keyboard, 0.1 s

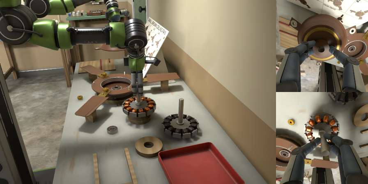R -16 407 817, 0 100 -5, -1 -5 -100, 2, tips 0 -10 144, 12 12 147, -12 7 146. L -129 309 1248, -2 100 4, 42 4 -91, 33, tips 0 25 145, 12 -24 147, -12 -25 146. Base. Camera 526, -2 45 89, 100 4 0

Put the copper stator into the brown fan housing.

R> a8 r14 w16 k1 x2 L> x15
